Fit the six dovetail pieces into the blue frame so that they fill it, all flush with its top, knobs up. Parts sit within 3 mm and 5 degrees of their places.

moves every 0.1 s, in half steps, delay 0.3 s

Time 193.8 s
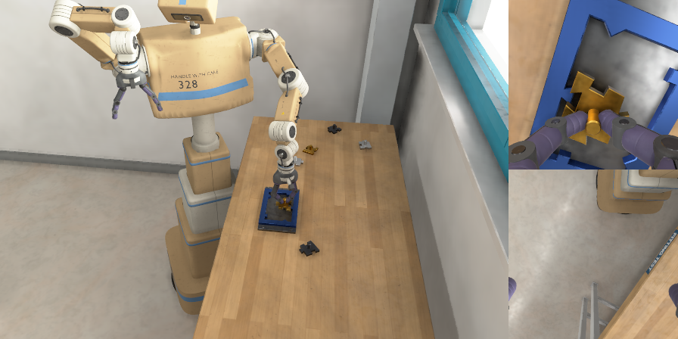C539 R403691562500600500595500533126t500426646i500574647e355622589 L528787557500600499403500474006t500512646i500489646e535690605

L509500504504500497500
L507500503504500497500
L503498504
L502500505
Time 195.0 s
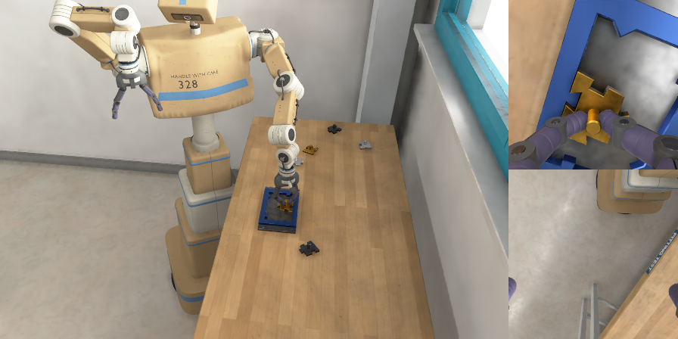C539 R403691562500600500595500533126t500426646i500574647e355622589 L529790557501600502403502474006t500512646i500489646e530693604

hold
hold
Lt500488495i500519491
Lt500499500i500501500
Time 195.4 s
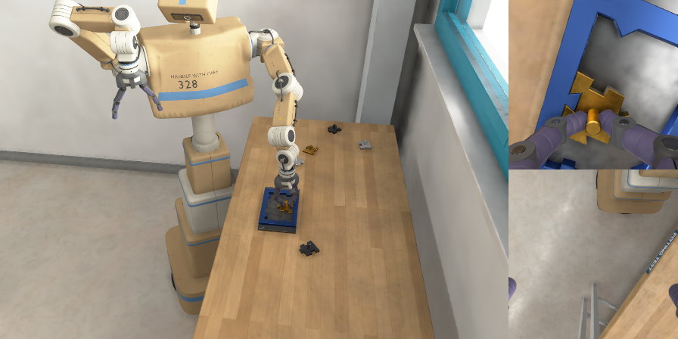C539 R403691562500600500595500533126t500426646i500574647e355622589 L529790557502600502403502474007t500512646i500488647e529694604

Lt500502500i500498500
Lt500504500i500496500
Lt500507499i500494499
Lt500507500i500493500
Lt500503500i500496500
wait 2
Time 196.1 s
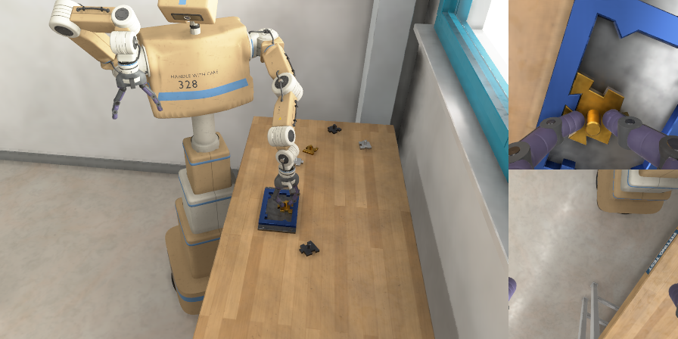C539 R403691562500600500595500533126t500426646i500574647e355622588 L529791557502600502403502474020t500519646i500483646e529694604

hold
L502490505t500502500i500499500
L501480507500498500500
L501458507500496500500
L504440511500492500500i500499500
L506438520500484500500
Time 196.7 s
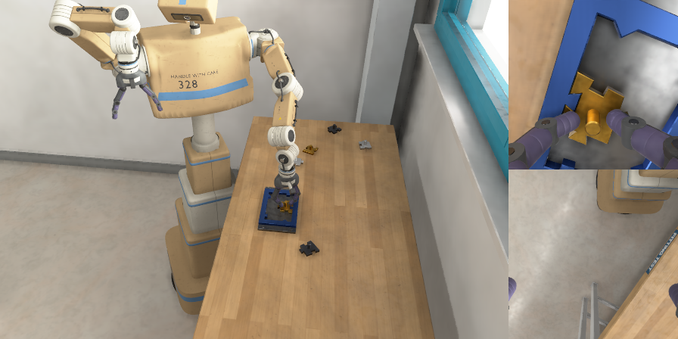C539 R403691562500600500595500533126t500426646i500574647e355622588 L529790557502600502403502474023t500520646i500481646e530692604

L510448531500474500500
L514468544500466500500
L520484556502462501500
L522494561501460503500
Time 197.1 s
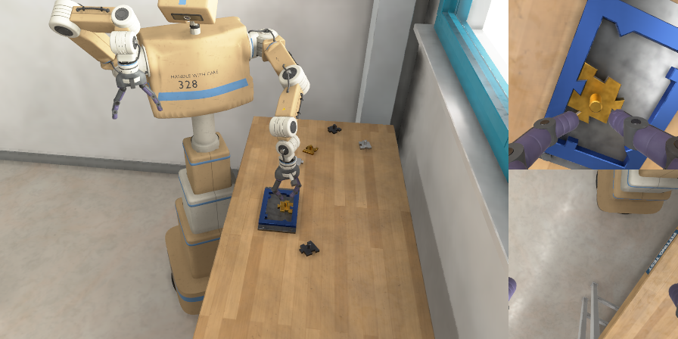C539 R403691562500600500595500533126t500426646i500574647e355622588 L530779559502600501406502466025t500521646i500480647e540684606

L523496564501460503500
L523498568500460500500e558502541
L523498568500462500500e551500538
L522498566502462501500
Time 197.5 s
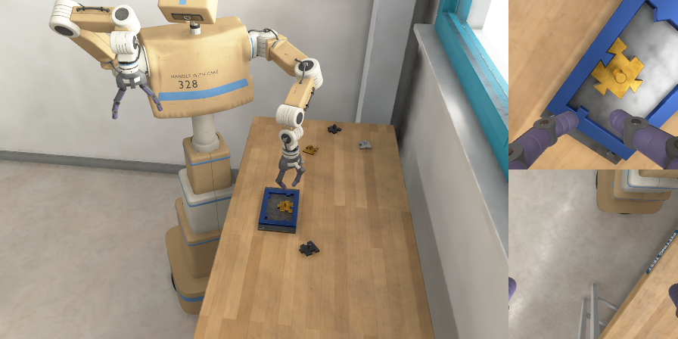C539 R403691562500600501595500533126t500426646i500574647e355622588 L533776569501600501418501442025t500521646i500480647e554683614

L522498566501460503500
L521500568502460501500
L522496566500462500500e540496546
L524498567500462500500e538488547
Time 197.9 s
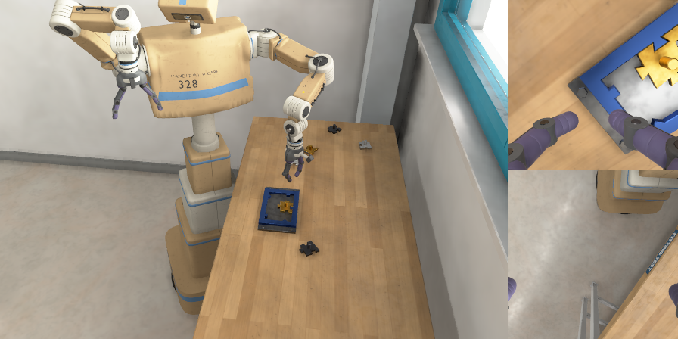C539 R404691562500600500595500533126t500426646i500574647e355622588 L538776583501600501438501422025t500521646i500480647e565683624

L524498567502460501500e535492548
L522496566502460501500e533498551
L522498566502462501500e531502552
L522498566500462500500
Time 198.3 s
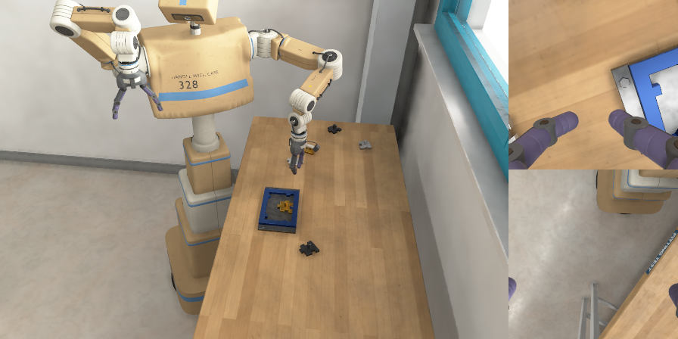C539 R404691562500600501595500533126t500426646i500574647e355622589 L543776596500600500461500408025t500521646i500480647e573682634

L521498568500460500500
L519498567500460500500
L520498565502462501500
L522498566502462501500
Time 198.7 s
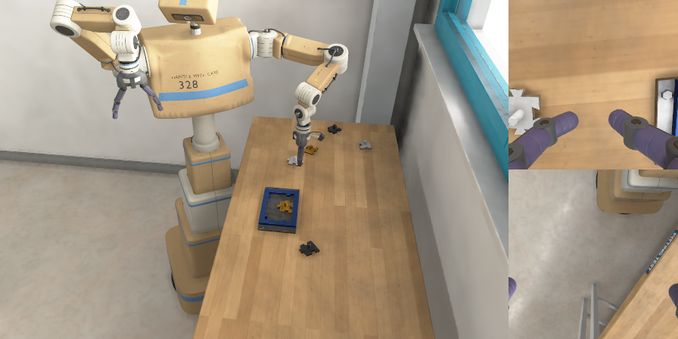C539 R404691562500600500595500533126t500426646i500574647e355622589 L547776609500600500488500401025t500521646i500480647e579683646

L523498564500462500500
L521498563500462500500
L520498565500460500500
L520496565501460498500
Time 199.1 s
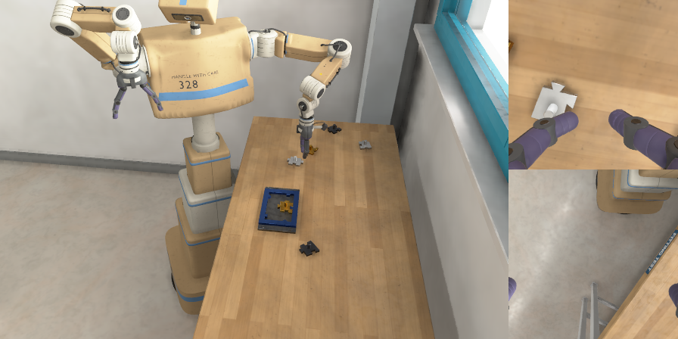C539 R404691562500600500595500533126t500426646i500574647e355622589 L552776622499600500516500401025t500521646i500480647e583683660

L520496565501462498500
L520498565500462500500
L520502565500460500500
L521504563500460500500
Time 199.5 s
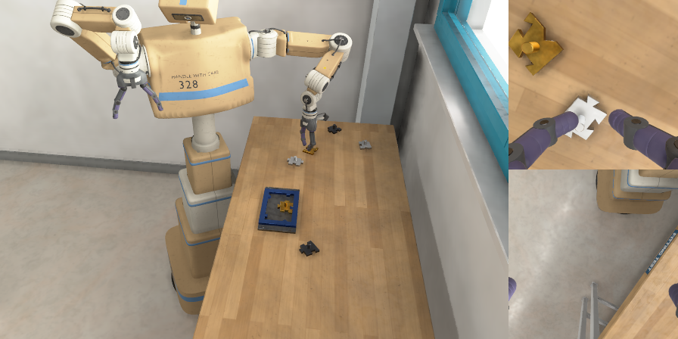C539 R404691562500600500595500533126t500426646i500574647e355622589 L556776635500600500543500410025t500521646i500480647e585683676

L517506557500462500500
L513508546500464500500
L509510533501468498500
L504506520501478498500
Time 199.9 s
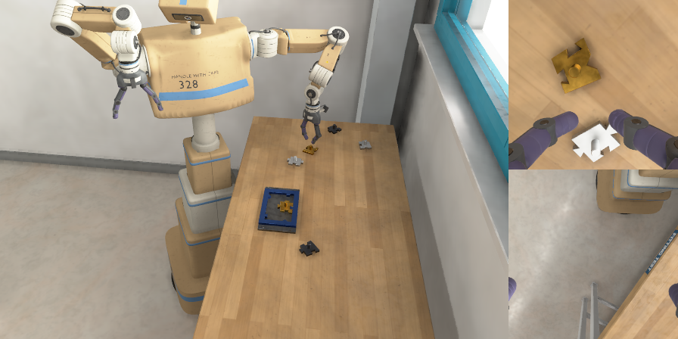C539 R404691562500600500595500533126t500426646i500574647e355622588 L561777648499600499566500425025t500521646i500480647e582682692

L501502507500490500500
L500498504500496500500
hold
hold
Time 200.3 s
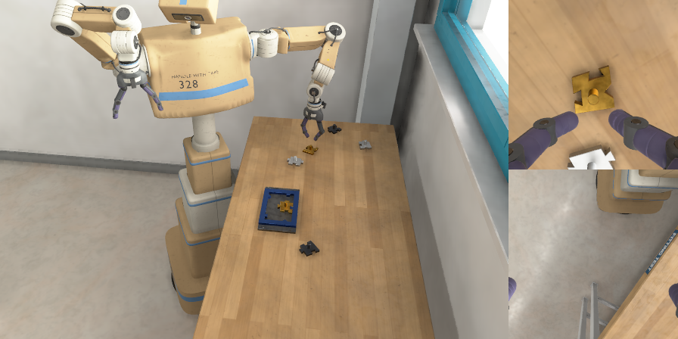C539 R404691562500600500595500533126t500426646i500574647e356622588 L563779654500600499579500439025t500521646i500480647e581682696

hold
hold
hold
L496498498
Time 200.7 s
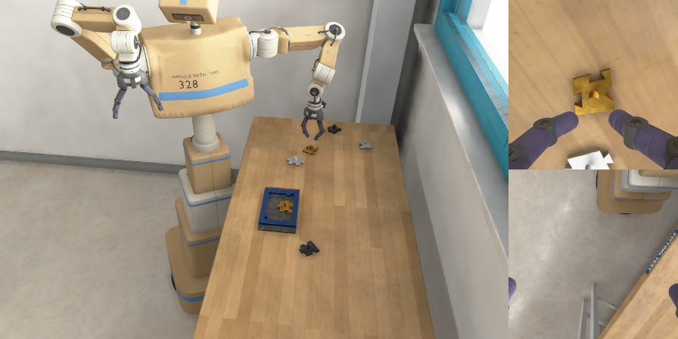C539 R404691562500600500595500533126t500426646i500574647e356622588 L563779654500600500580500440025t500521646i500480647e581682697

L495498497
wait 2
L497502501t500498500i500502500
L497508501i500504499
L497526501t500492498i500512496
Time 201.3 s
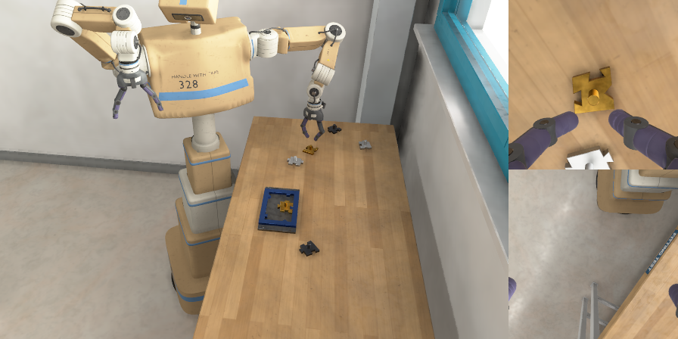C539 R404691562500600500595500533126t500426646i500574647e356622588 L563780654500600500580500440025t500521646i500480647e581682696

L497540501t500498499i500504499
L497548501t500493498i500509497
L497546501t500503501i500495502
L496532503
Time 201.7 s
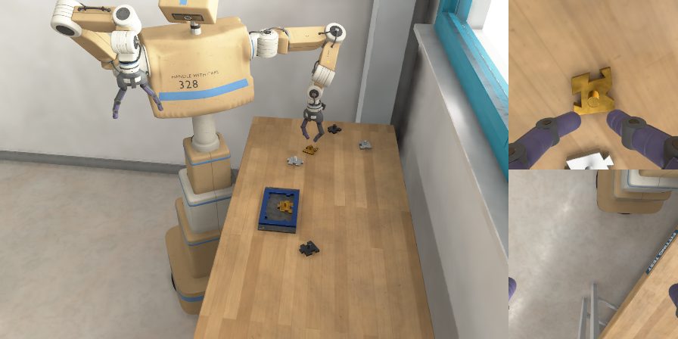C539 R404691562500600500595500533126t500426646i500574647e356622588 L563784654500600500580500440014t500517645i500486645e582683693

L497516501i500493503
hold
L497498501
hold
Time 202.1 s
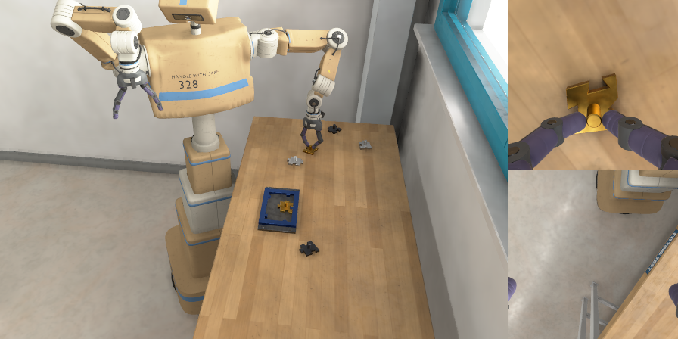C539 R404691562500600500595500533126t500426646i500574647e355622588 L563792654500600500580500440017t500518645i500484646e583685689

hold
Lt500496501i500506500
hold
Lt500495500
Lt500494500i500506500
